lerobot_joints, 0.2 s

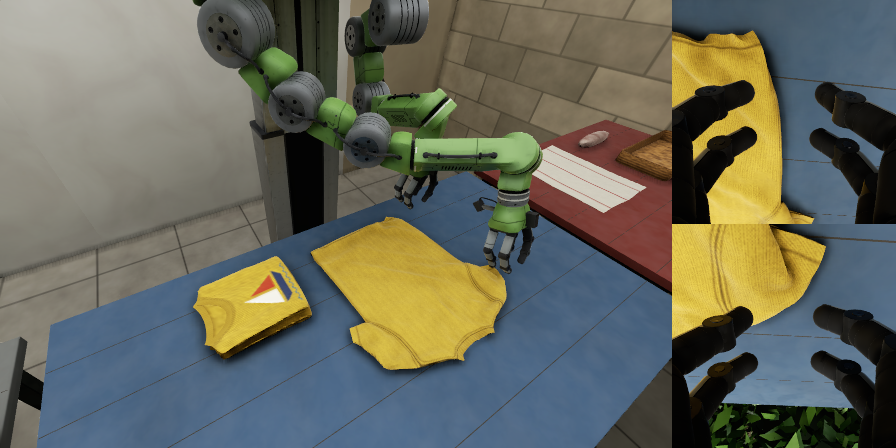R joints -46 42 13 44 134 102 100, 569 217 77, 35 -1 -94, -7 100 -3, 39, tips 18 -28 147, 18 27 146, -18 28 147, -18 -28 147. L joints -8 -67 78 100 57 -144 -21, 287 169 94, -1 0 -100, -8 100 0, 40, tips 19 28 147, 18 -28 147, -18 -28 147, -18 28 147. Torso joints 709. Base. Camera 762 -388 612, -63 40 -67, 51 86 2
{"right_j1.pos": -46.0, "right_j2.pos": 42.2, "right_j3.pos": 12.7, "right_j4.pos": 43.5, "right_j5.pos": 133.7, "right_j6.pos": 101.7, "right_j7.pos": 99.8, "right_grip.pos": 31, "right_thumb_x.pos": 18.5, "right_thumb_y.pos": -27.7, "right_thumb_z.pos": 146.6, "right_index_x.pos": 18.4, "right_index_y.pos": 27.5, "right_index_z.pos": 146.4, "right_middle_x.pos": -18.4, "right_middle_y.pos": 27.5, "right_middle_z.pos": 146.7, "right_ring_x.pos": -18.4, "right_ring_y.pos": -28.1, "right_ring_z.pos": 146.6, "left_j1.pos": -7.9, "left_j2.pos": -67.1, "left_j3.pos": 77.6, "left_j4.pos": 100.1, "left_j5.pos": 57.1, "left_j6.pos": -144.1, "left_j7.pos": -20.6, "left_grip.pos": 31, "left_thumb_x.pos": 18.7, "left_thumb_y.pos": 27.9, "left_thumb_z.pos": 146.8, "left_index_x.pos": 18.4, "left_index_y.pos": -27.7, "left_index_z.pos": 146.8, "left_middle_x.pos": -18.4, "left_middle_y.pos": -27.8, "left_middle_z.pos": 147.1, "left_ring_x.pos": -18.4, "left_ring_y.pos": 27.7, "left_ring_z.pos": 147.0, "t1.pos": 708.7, "forward.pos": 0.0, "left.pos": 0.0, "turn_left.pos": 0.0}

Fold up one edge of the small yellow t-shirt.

{"right_j1.pos": -45.6, "right_j2.pos": 45.8, "right_j3.pos": 9.1, "right_j4.pos": 40.4, "right_j5.pos": 135.1, "right_j6.pos": 95.7, "right_j7.pos": 102.1, "right_grip.pos": 30, "right_thumb_x.pos": 18.5, "right_thumb_y.pos": -26.7, "right_thumb_z.pos": 146.6, "right_index_x.pos": 18.4, "right_index_y.pos": 26.5, "right_index_z.pos": 146.4, "right_middle_x.pos": -18.4, "right_middle_y.pos": 26.5, "right_middle_z.pos": 146.7, "right_ring_x.pos": -18.4, "right_ring_y.pos": -27.9, "right_ring_z.pos": 146.6, "left_j1.pos": -10.2, "left_j2.pos": -66.1, "left_j3.pos": 74.6, "left_j4.pos": 100.4, "left_j5.pos": 54.3, "left_j6.pos": -140.4, "left_j7.pos": -19.0, "left_grip.pos": 30, "left_thumb_x.pos": 18.7, "left_thumb_y.pos": 27.1, "left_thumb_z.pos": 146.8, "left_index_x.pos": 18.4, "left_index_y.pos": -27.5, "left_index_z.pos": 146.8, "left_middle_x.pos": -18.4, "left_middle_y.pos": -26.8, "left_middle_z.pos": 147.1, "left_ring_x.pos": -18.4, "left_ring_y.pos": 26.7, "left_ring_z.pos": 147.0, "t1.pos": 708.7, "forward.pos": 0.1, "left.pos": 0.0, "turn_left.pos": 0.0}
